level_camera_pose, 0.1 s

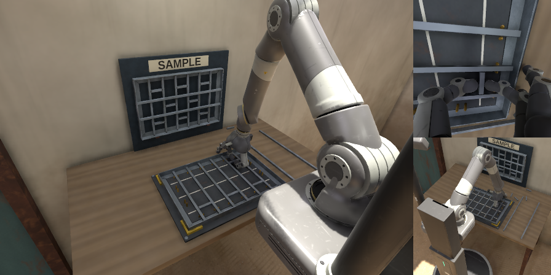R 154 664 849, -9 99 14, -49 -17 86, 13, tips 0 -21 156, 30 95 176, 0 16 159, -30 98 176. Base. Camera 680, 2 53 85, 100 -3 0
R538666462491599514451483586013t500500500i500500500m500500500r500500500 B500500500

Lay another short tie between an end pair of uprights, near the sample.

R538664463491599514451483585018t500496502i500515492m500504501r500513492
